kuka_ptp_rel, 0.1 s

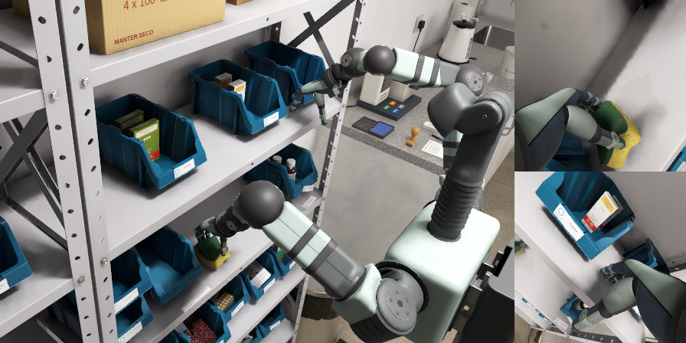R joints 162 25 51 91 67 -31 -28, 501 -174 383, 0 0 -100, 100 0 0, 81, tips 13 -10 103, 18 89 104, 3 90 105, -11 90 102. L joints 122 13 37 99 29 12 -17, 580 88 49, 3 -2 -100, -98 17 -4, 60, tips 14 -1 106, 17 -72 105, 3 -74 105, -11 -73 102. Torso joints 758. Camera -72 891 1012, 46 -68 -57, -79 -61 9

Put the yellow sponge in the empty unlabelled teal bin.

L: GRIP(44.1)
L: SET_thumb({thumb_x 0.1, thumb_y -1.1, thumb_z -1.0})
L: SET_ring({ring_x 0.0, ring_y 1.6, ring_z 0.1})
